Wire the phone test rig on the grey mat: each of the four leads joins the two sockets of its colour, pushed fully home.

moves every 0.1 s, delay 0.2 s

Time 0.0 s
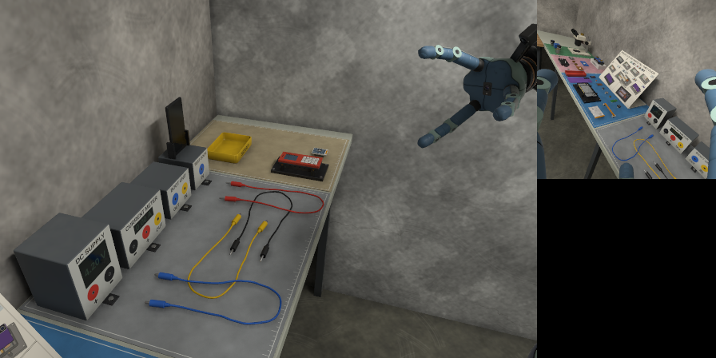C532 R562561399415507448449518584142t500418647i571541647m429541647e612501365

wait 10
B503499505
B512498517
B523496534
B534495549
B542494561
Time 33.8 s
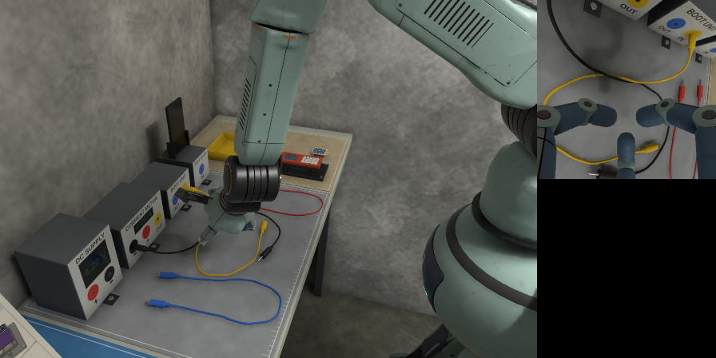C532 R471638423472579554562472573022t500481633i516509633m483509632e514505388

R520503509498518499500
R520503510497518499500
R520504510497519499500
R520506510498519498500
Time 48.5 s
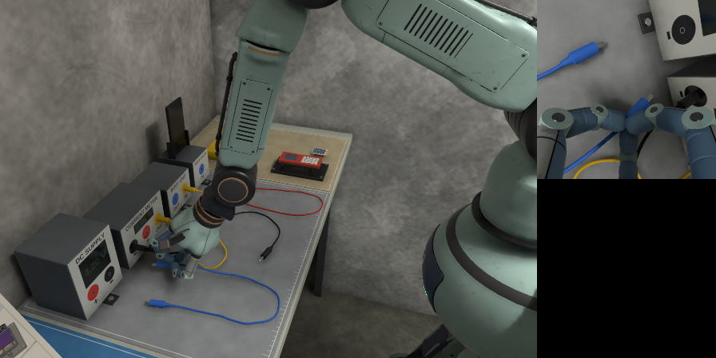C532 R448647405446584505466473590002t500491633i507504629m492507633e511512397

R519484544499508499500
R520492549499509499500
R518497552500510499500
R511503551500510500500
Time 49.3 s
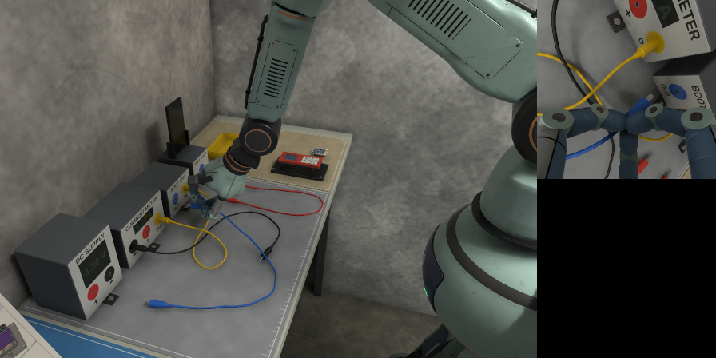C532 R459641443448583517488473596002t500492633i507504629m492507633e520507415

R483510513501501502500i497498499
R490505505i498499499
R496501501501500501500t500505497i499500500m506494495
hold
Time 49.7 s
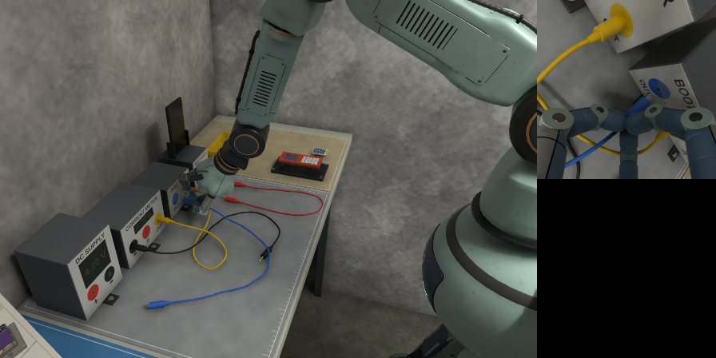C532 R451647452446582520492472596001t500492633i507504629m493507633e517517421

hold
Ri499499500
hold
R498501501500501500500
R496501502500502500500
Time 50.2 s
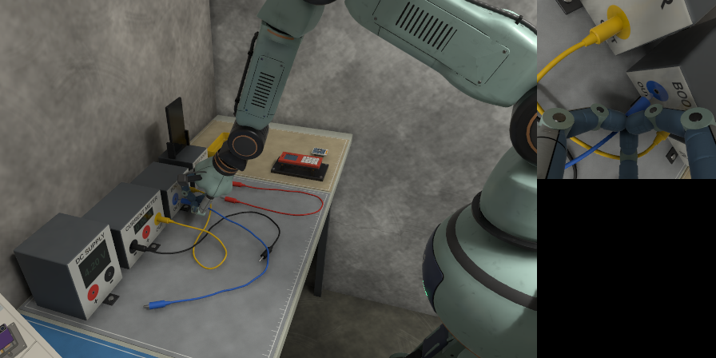C532 R451646452445581520492471595001t500492633i507504629m493507634e517517420

R495501502
R496500502
R497500502
R496500501
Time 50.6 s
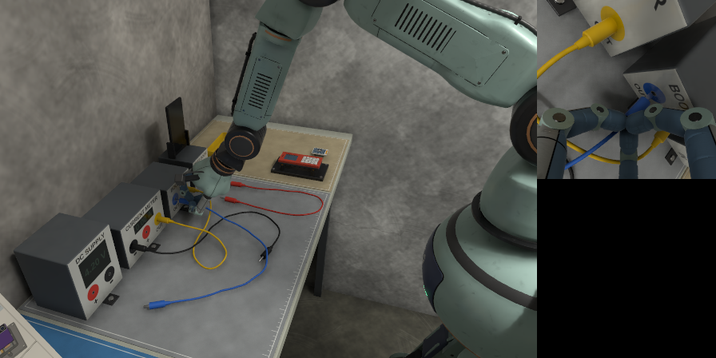C532 R449647453445581521494471595001t500492633i507504630m493507634e517518420

R496500501501500504500
R495499501503500509500t500506496i498499499m507493494
R493500502504500512500i497499499m508493494
R492500503504500512500t500507495i497498498m509492493
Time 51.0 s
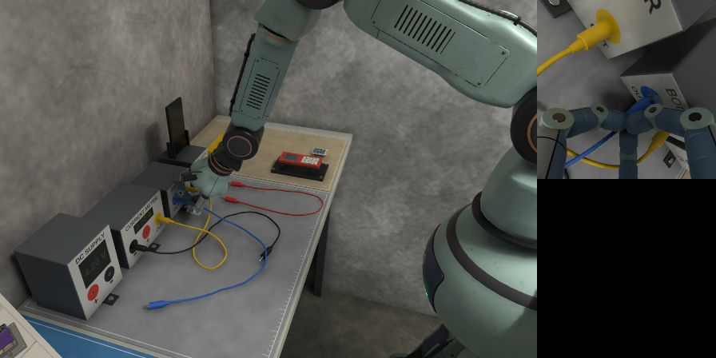C532 R448647453442579522495470595001t500491633i507504630m492507634e516519421

R490500504t500508495i497498497m510492492
R488499504m510493492
Ri497499498
R493499502
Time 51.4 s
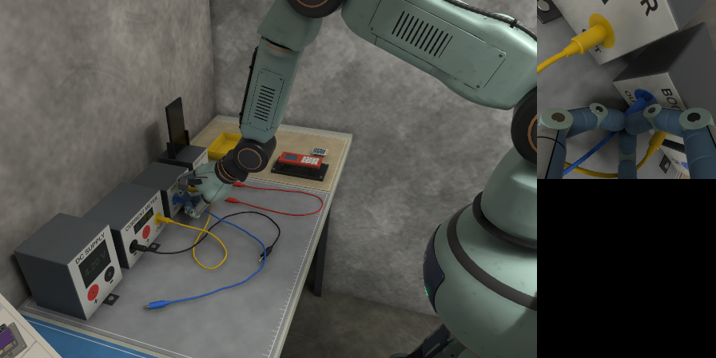C532 R446647454434570525499465594001t500491633i506503629m492506634e516522422

R495499501
R498499501
hold
hold
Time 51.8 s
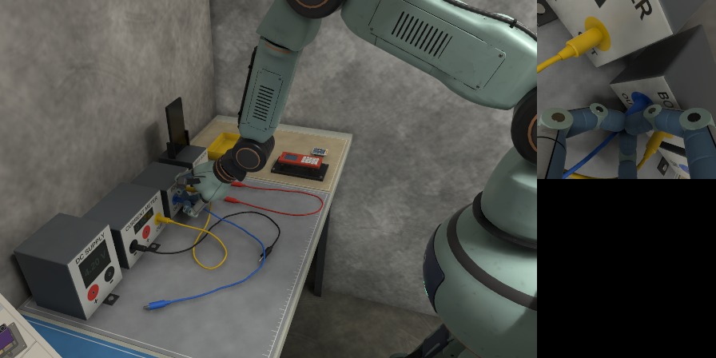C532 R446647454434570525499465594001t500491633i506504629m492506633e516522421

R499499500
R501498500t500502497i501500500m505495495
R507494499t500494499i507504502m497500498
R516488498500501499500t500490500i510505503m492502499
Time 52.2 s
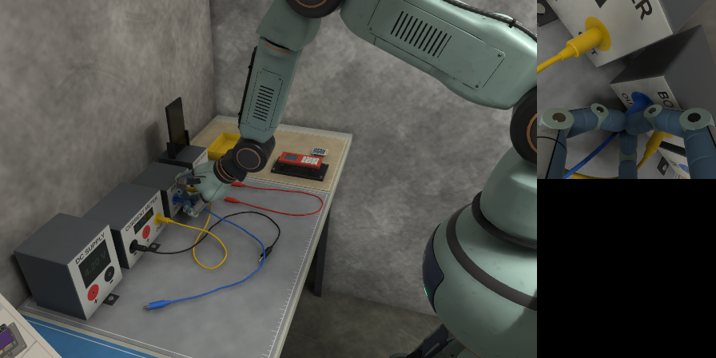C532 R446646454433570525499465594001t500492633i506504630m492507634e516522422

R528484500499502497500t500490500i509505503m491503499
R537484505498503495500m493503501
R542488511497503493500t500498500
R544493516497503491500m499501500
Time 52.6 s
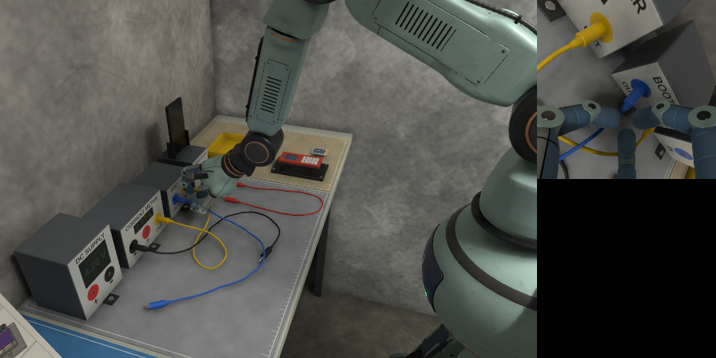C532 R455641454436572526500466594019t500482633i515508632m485508632e521512422

R543500519497503491500
R539506519497503492500
R528511515497502493500
R517513510498501495500
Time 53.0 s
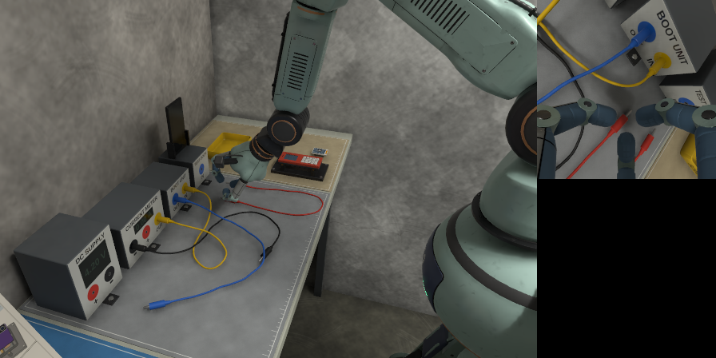C532 R474640461446580525500470595022t500481633i516509633m483510632e529506428

R508509505499501497500
hold
R500500500
hold
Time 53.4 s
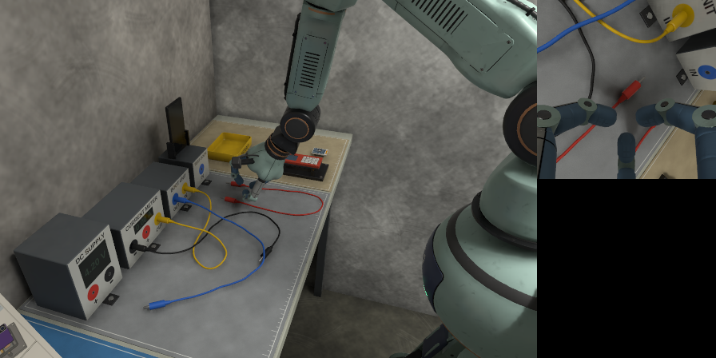C532 R481644464451584524500473596022t500481633i516509633m483510632e530508431

R499501500t500505500i496498500m504498500
R493507503500498500500t500502499i497499499m502499499
R487514505500496500500t500504500i497498500m503498500
R484518507500495500500t500502499i497498498m502499499
R485518507500495500500t500502500i499499500m502499500
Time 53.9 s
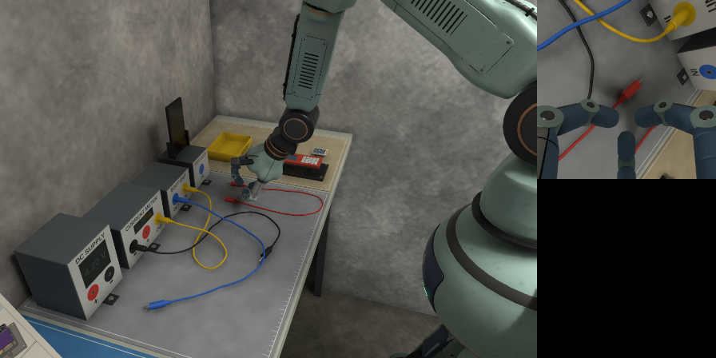C532 R479646465451584523499473596017t500484632i514508632m485508632e528512432

R491515504t500501499i497498499m503499499
R497512501t500499501i501501501m499500501
R500510500t500500501i501501501m500500501
R500508500i501501501
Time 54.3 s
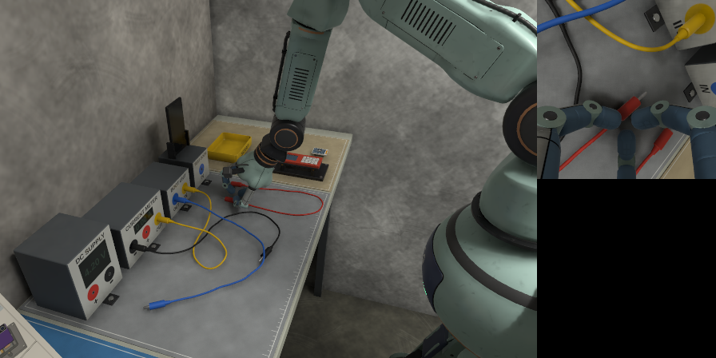C532 R474653467450584520493473596012t500486632i512507632m487507632e526518434

R500505500
hold
hold
Rt500505500i501500501m504497500
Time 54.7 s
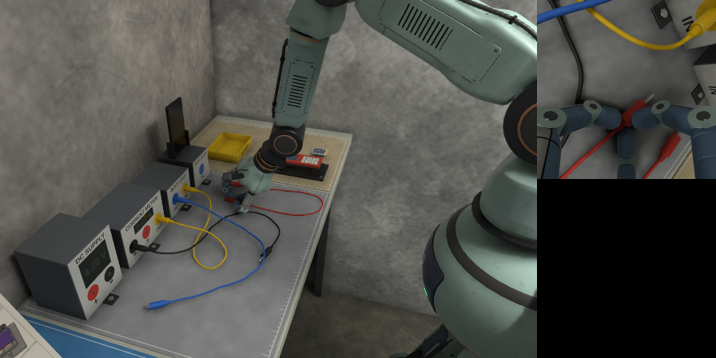C532 R474655467449584520494473596013t500486633i513507632m487507633e525520435

hold
Rt500505500m504497500
Rt500500499m505497500
Rt500502498i498499499m502499498
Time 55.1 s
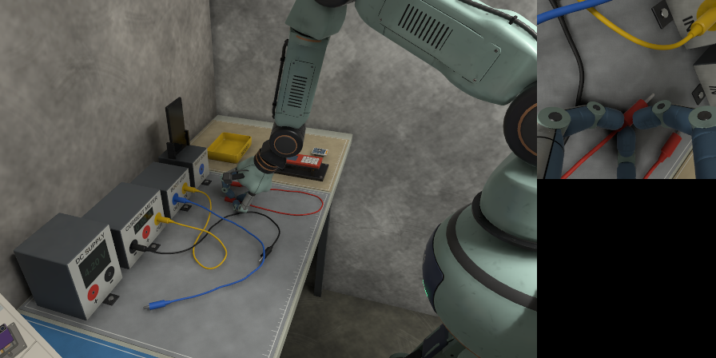C532 R474656467450584520494473596009t500489634i513508632m490505633e525520435

Rt500504497i496497498m505497496
hold
R500501500
Ri498499500m504497496
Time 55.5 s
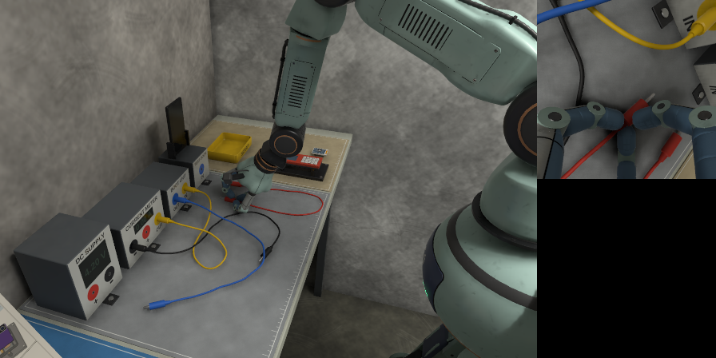C532 R474656467450584520494473596008t500489633i513507631m491505633e525520435

hold
hold
hold
R500500500
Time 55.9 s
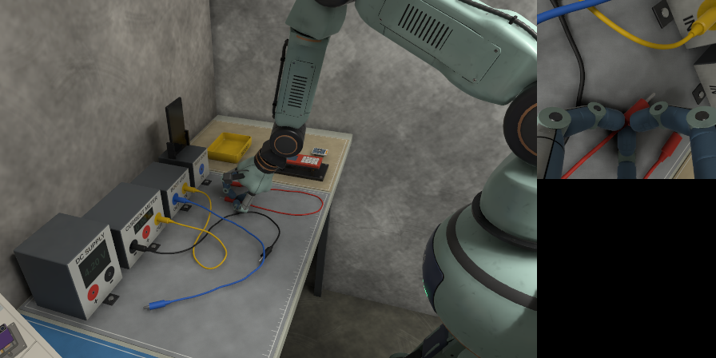C532 R474656467450584520494473596006t500489633i511506630m491506632e525520435

R500498500
R500494500t500504497i500500501m504496496
R500490500t500504497i498498499m505496496
R500488500i497498498m506496496
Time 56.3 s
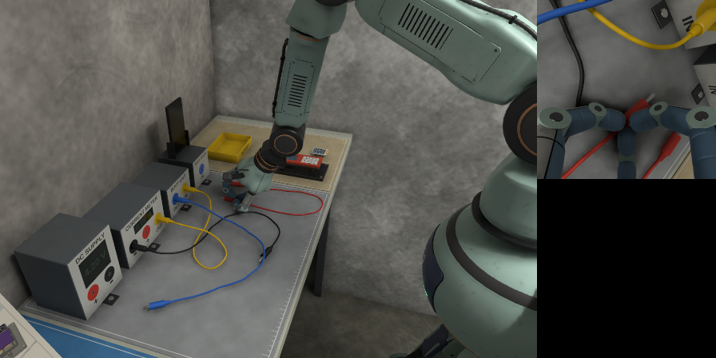C532 R474655467450584520494473596006t500490633i511506630m491506632e525520435

R500485500
R500487500i498499499
R500493500
hold
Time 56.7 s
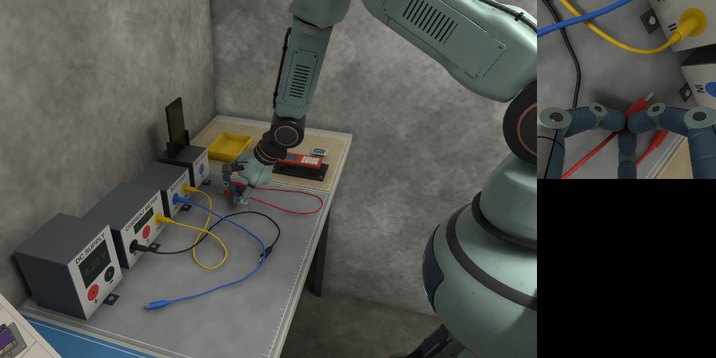C532 R474649467450584520493473596003t500490632i508505629m492506632e527516433

hold
hold
hold
hold
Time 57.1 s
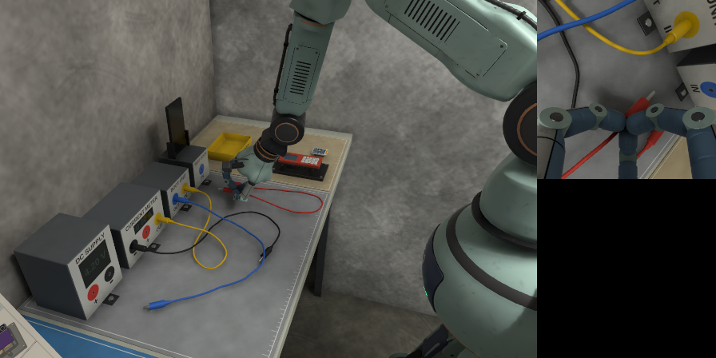C532 R474648467450584520494473596003t500490632i508504628m492506632e527514433

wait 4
R496488490
R492477477501500501500
R489476465
R487482457
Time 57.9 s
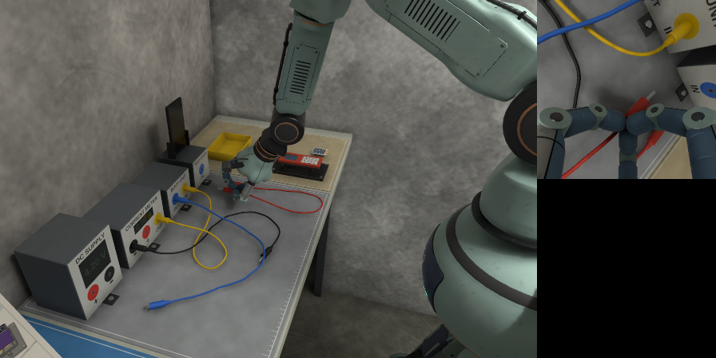C532 R473645464449584520494473596003t500490632i508504628m492506632e527510429

R484488453500500499500
R483493452500499498500
R481499452
R477502454499499499500
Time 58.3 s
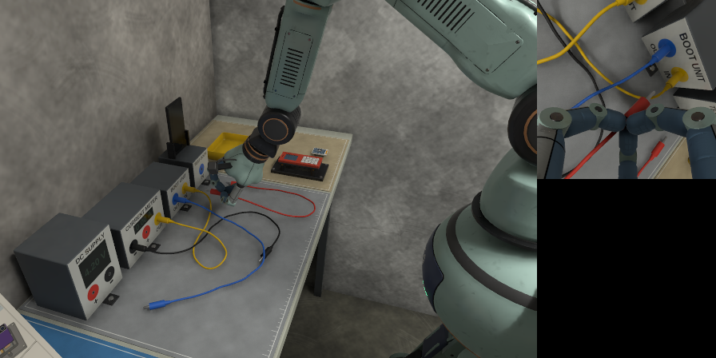C532 R467638446450584521493472596003t500490632i508504628m493506632e523503415

R473507457499499500500
R469511463
R467515473500500502500
R466515484500500503500
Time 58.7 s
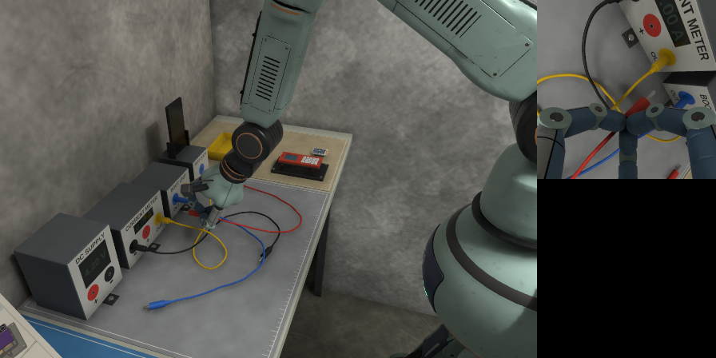C532 R456640426450585520492472596003t500490632i508504628m493506632e516506403

R473513495500500503500
R481509501
R490505502500500502500t500504498
hold
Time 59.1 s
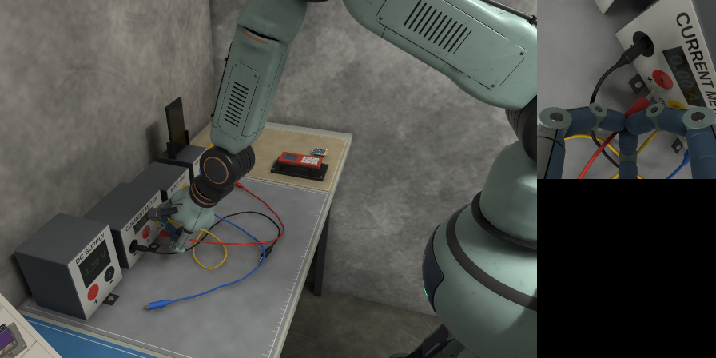C532 R444646421448583521493472596003t500490632i508504628m493506632e510515400

hold
Rt500504498i499500501
hold
hold
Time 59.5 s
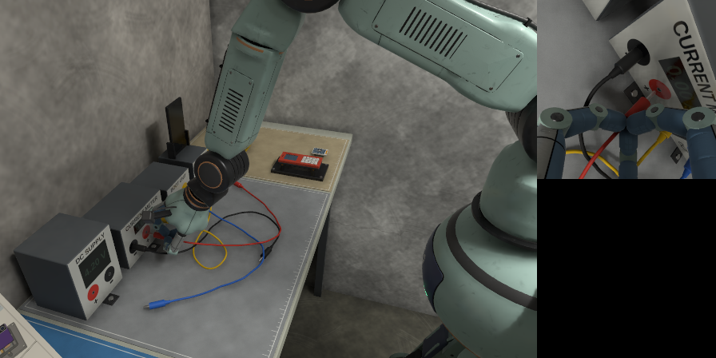C532 R442646421447582521494472596002t500491632i508504628m493507633e510515400

hold
hold
R498501502500501500500
R497502504501502501500
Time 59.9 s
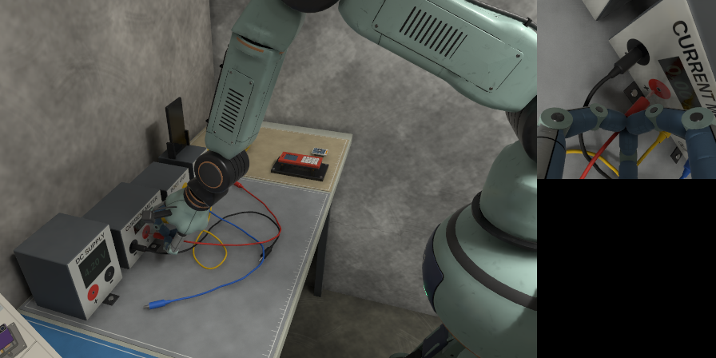C532 R442646421447582521494472596002t500491632i507504629m492507633e510515400

R496501503
R497500501
R497500501
R496500502
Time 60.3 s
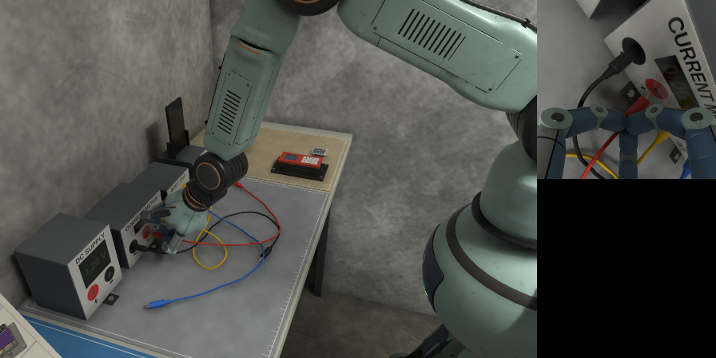C532 R441647422446581522496471596002t500491632i507504629m492507633e510516400

R496500502501500504500
R496500501503500509500
R495500501504500512500
R494500501504500512500t500505497i499499499m507494495
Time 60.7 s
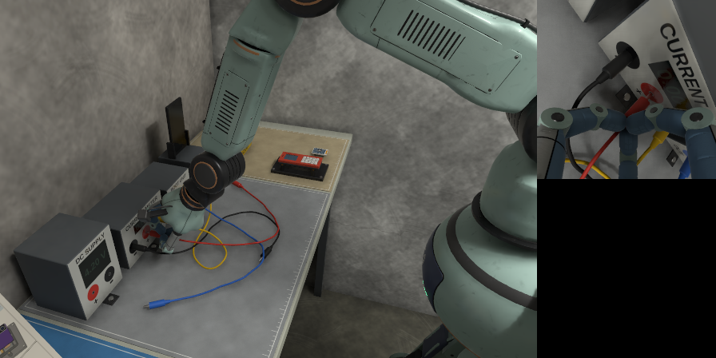C532 R439647423443579523497470595002t500491632i507504629m492507633e509518400

R493500502502500508500m506494495
R492500503t500506497i498499499m507494495
R490500504i498499499m508493494
R490501504t500507496m509493493
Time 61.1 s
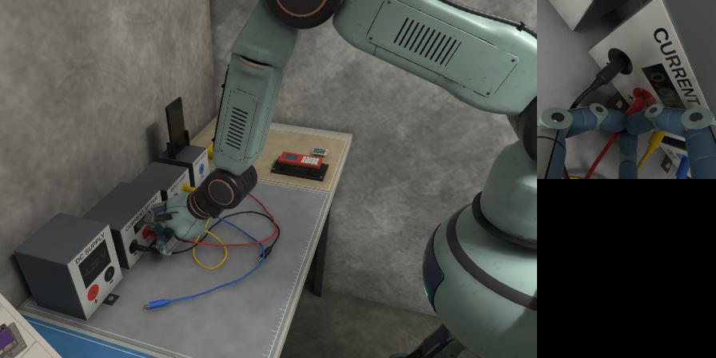C532 R437647423434570526501466594002t500491632i507504629m492507633e508521401

R492500503i498499498
hold
R495500502
R497499501
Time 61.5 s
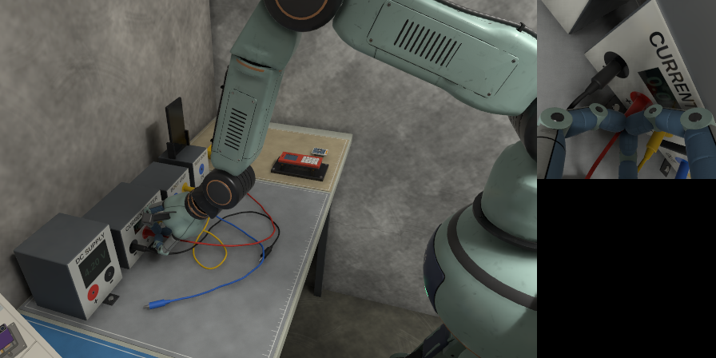C532 R436647424434570526501466594002t500491632i506504629m492507633e508521401

R498500501
hold
hold
R499500501t500505497i499499499m507494494
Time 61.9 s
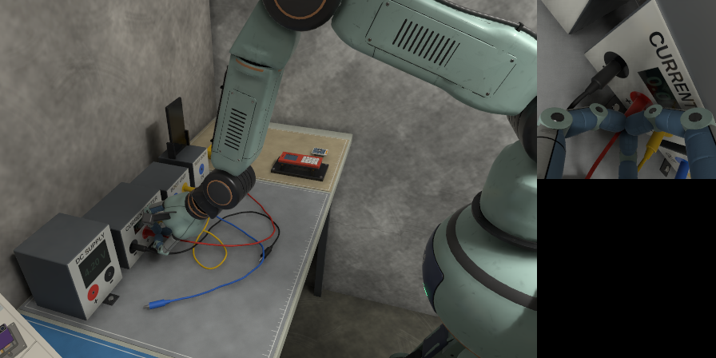C532 R436647424433570526501466594002t500491632i506504629m492507633e507521401

R502499501t500499499i503502502m501497497
R508494502500501499500t500492500i508505503m494501499
R516488504500502498500t500490501i510506504m491503500
R524485514500504497500t500492500m491504501
R530486525500508496500t500496500m495503501
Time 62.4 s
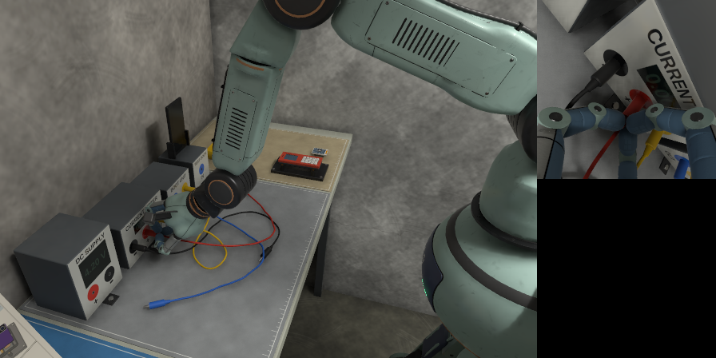C532 R438645424434570527502465594009t500486632i511506631m490506631e509518401

R531489533500512495500m498501500
R530491537499514494500
R529494540499515494500
R527496542499516495500t500501500
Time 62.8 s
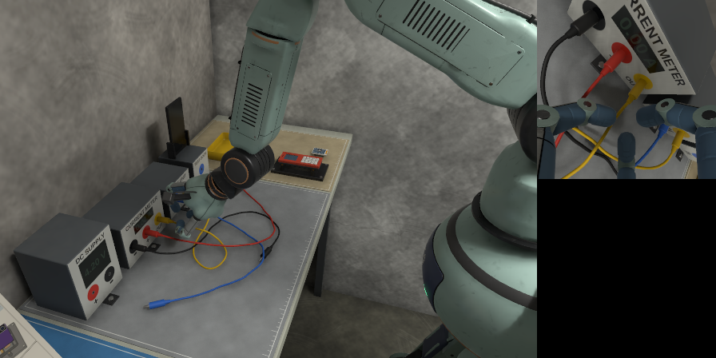C532 R450640434440573533510465593022t500480632i516510633m483510633e513511404

R526499542498517496500
R526499542497517496500
R525501542497517497500
R524503543496517498500
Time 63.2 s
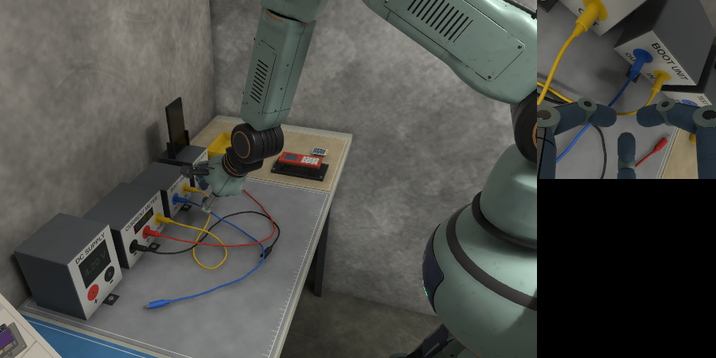C532 R462638452455578544529467590022t500481632i517510633m483510632e518508412

R523506541496516498500
R521507539497515499500
R516510530498511499500
R511512520498507499500
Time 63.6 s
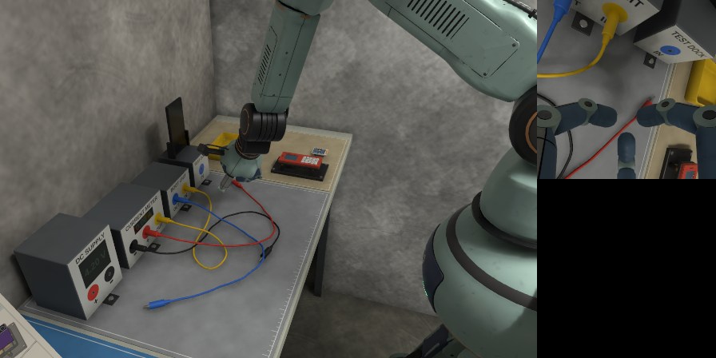C532 R473640470469582548549471582022t500481632i517510633m483510632e522509421

R505508510499504500500
R502503504
hold
hold
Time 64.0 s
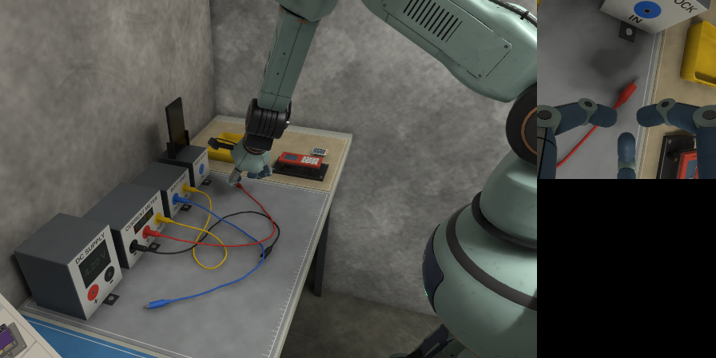C532 R479644480476584549559473576022t500481632i517510633m483510632e524512426

R497507504500494500500t500504500i496497500m504498500
R495515509500488500500t500502499i497498498m503499499
R495518512500485500500t500503500i497498500m503498500
R496517511500486500500t500501499i497499498m502499498
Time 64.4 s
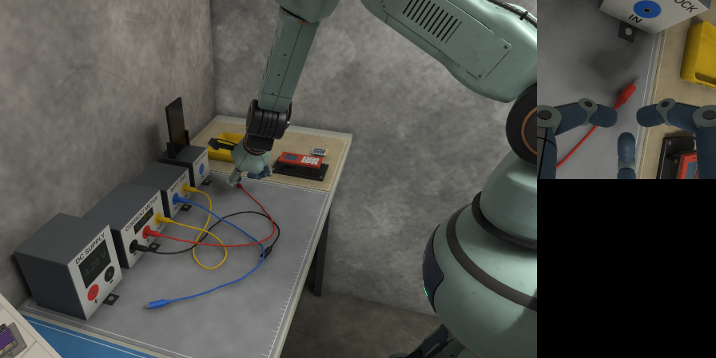C532 R478646481473584547554473579018t500483632i515509633m485509632e524515429

R498515506500491500500t500502501i499499501m501499501
R499513502t500501499i498499499m502498499
R499510500t500499501i501500501m499500501
R499508500t500500501i500500501m500500501
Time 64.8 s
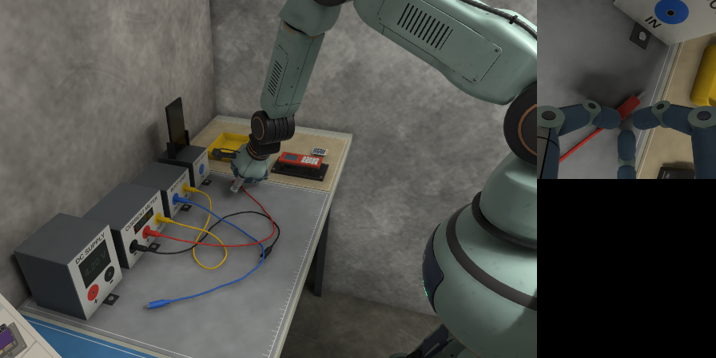C532 R476653485466584542540473587013t500485632i513507632m487508632e524522434

R500505500t500500501
hold
hold
Rt500505500m505497500
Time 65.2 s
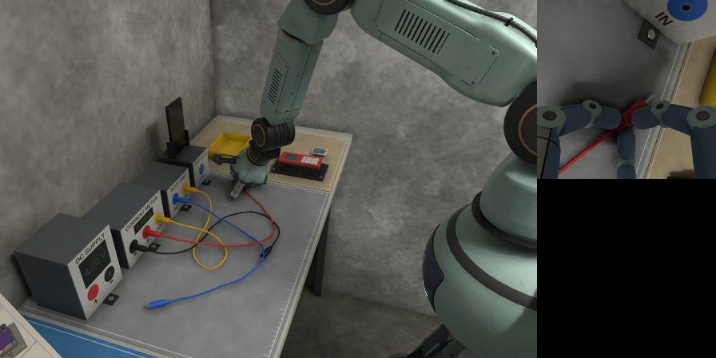C532 R476655484465584542541473587013t500485633i513507632m487507633e523523434

hold
Rt500505500
Rt500500499m505497499
Rt500502498i498499499m503498498
Rt500504497i495497497m505497496
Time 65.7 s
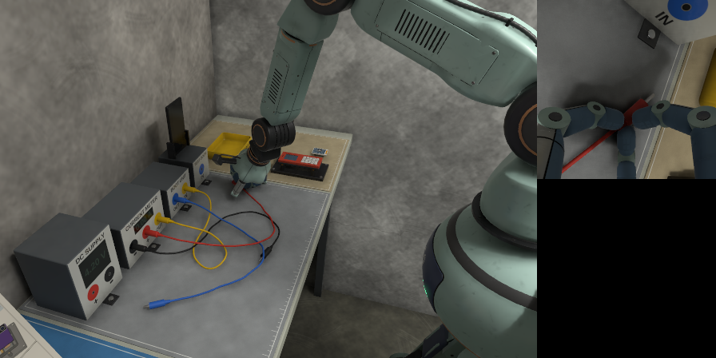C532 R476655484465584542540472587008t500489633i513508632m491505633e523523434

hold
hold
hold
hold
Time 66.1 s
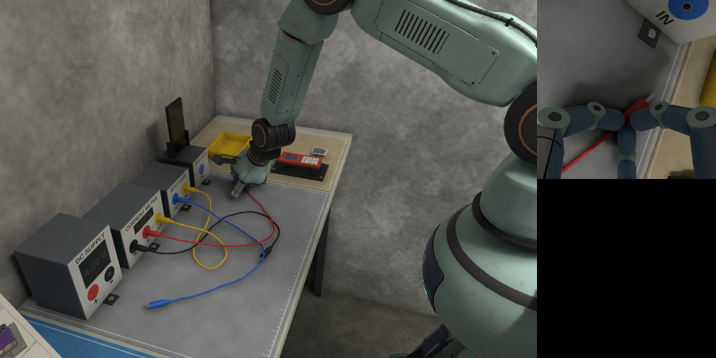C532 R476656484465584542541472587006t500489633i511506630m492506633e523523434

R500501500
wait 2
R500499500t500504497i498499500m505496495
R500496500t500505497i497498500m506495495
R500492500m507495495
R500489500m506495496
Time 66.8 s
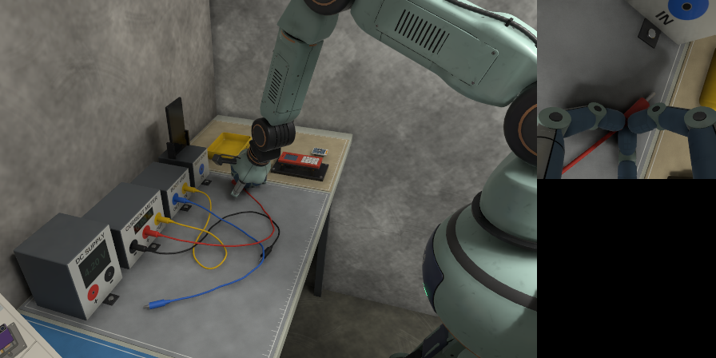C532 R476655484466584542540473587003t500490632i508505629m492506633e524523434

R500486500
R500484500
R500490500
R500497500
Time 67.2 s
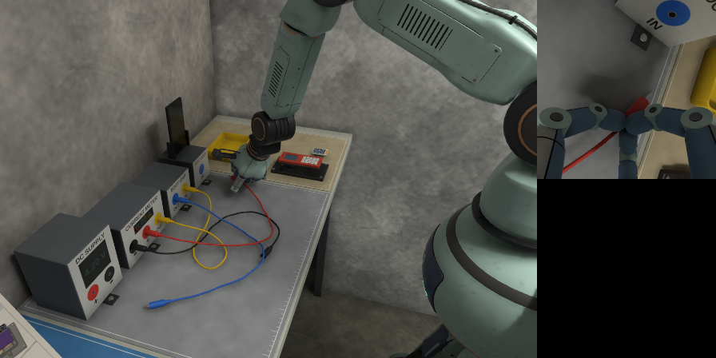C532 R476651485465584542541472587002t500490632i507504629m493506633e525519433

hold
R500500500
R499498498
R496489488500499500500
R492480475500497500500
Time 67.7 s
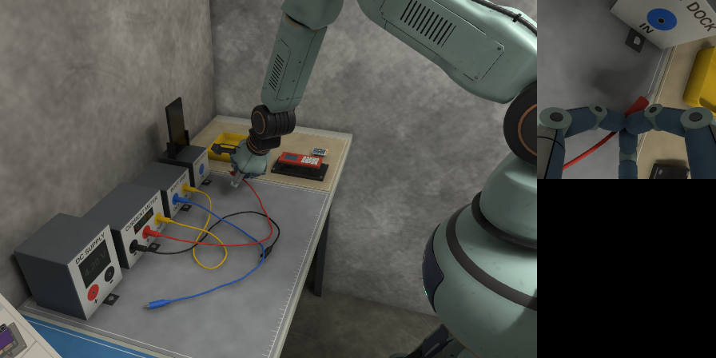C532 R476648484466584542541473587002t500490632i507504629m493506633e525517433

R489478463500495500500
R488481456500494499500
R487485452499494499500
R487489451499494499500i498500500m506494495
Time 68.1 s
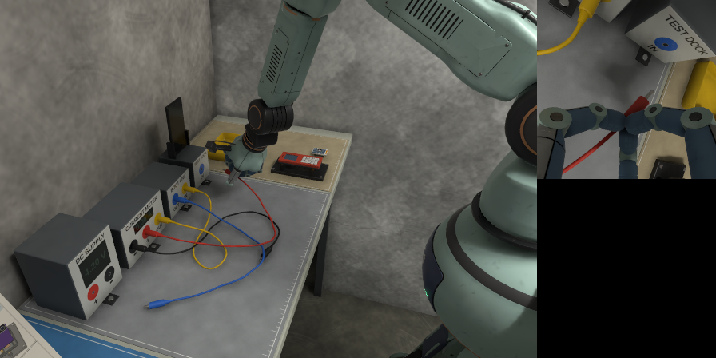C532 R472641472463584541536472589002t500490632i507504629m493506633e524508423

R486492450499493498500
R485494451500493498500
R485495450500492499500
R485497450500492499500
